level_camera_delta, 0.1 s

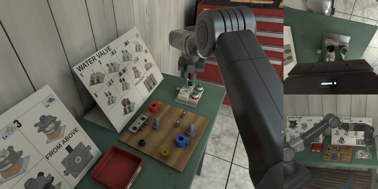R 187 543 765, 0 100 0, 97 0 -25, 24. Camera 596, -4 62 78, 100 7 0

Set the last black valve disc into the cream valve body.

R499496500500500500508
